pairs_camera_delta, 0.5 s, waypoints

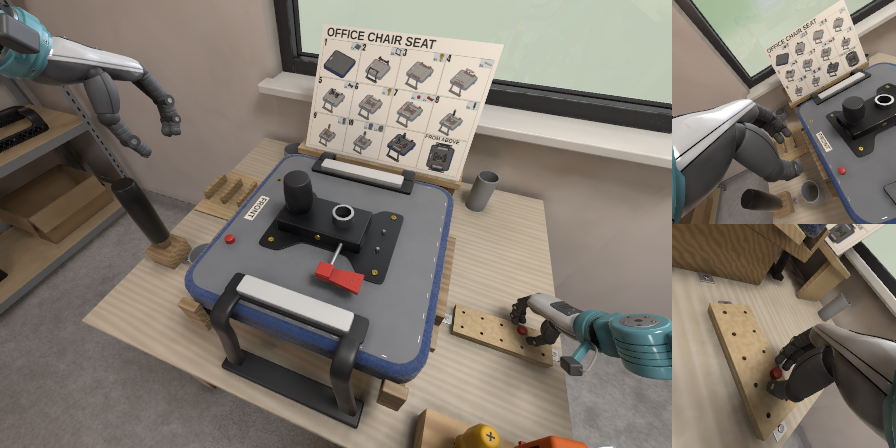R 401 222 618, 0 67 75, -15 -74 66, 27, tips 16 25 124, 23 68 125, 6 67 125. L -255 -124 414, 21 70 69, -26 72 -65, 41, tips 15 -19 124, 23 -74 125, 6 -75 126. Base. Camera 646, 0 -67 -75

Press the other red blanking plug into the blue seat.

R: position x=+0 y=+0 z=+0 grip=-16 thumb thumb_x=-1 thumb_y=+9 thumb_z=+0 index index_x=+0 index_y=-8 index_z=+0 middle middle_x=+0 middle_y=-8 middle_z=+0 | L: position x=-1 y=+0 z=+0 rotation rx=-0.3 ry=+0.3 rz=-0.6 thumb thumb_x=+0 thumb_y=+0 thumb_z=+0 index index_x=+0 index_y=+0 index_z=+0 middle middle_x=+0 middle_y=+0 middle_z=+0 | base forward=+0 left=+0 turn_left=+0.0
